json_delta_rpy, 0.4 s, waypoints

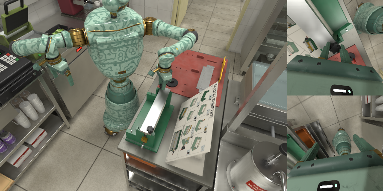R 359 -360 1140, 0 0 -100, -77 -64 0, 110. L 502 155 1062, 0 0 -100, -100 0 0, 32. Base. Camera 1132 -192 1780, -62 23 -75, 33 94 1

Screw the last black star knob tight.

{"right": {"position": {"x": 0.4, "y": 1.7, "z": 0.4}, "rotation": {"roll": -0.1, "pitch": 0.0, "yaw": 0.0}}, "left": {"position": {"x": 1.6, "y": 5.1, "z": -1.5}, "rotation": {"roll": -0.1, "pitch": 0.1, "yaw": -52.7}, "grip": 0.20}, "base": {"forward": -0.1, "left": 0.1, "turn_left": 0.0}}
